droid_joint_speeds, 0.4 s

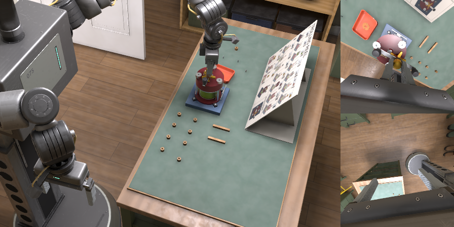R joints 158 38 -140 107 -78 46 -135, 441 -371 458, 0 0 -100, -99 -10 0, 110. L joints 115 45 -127 88 -72 18 149, 553 430 213, 0 0 -100, 33 -94 0, 22. Torso joints 847. Base. Camera 868 -813 1418, -23 61 -76, 93 37 2

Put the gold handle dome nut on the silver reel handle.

[0.00, 0.00, 0.00, 0.00, 0.00, 0.00, 0.00, 0.00, -0.05, 0.00, 0.00, -0.01, 0.03, -0.03, 0.00, 0.88, 0.000, 0.000, 0.000, 0.000]
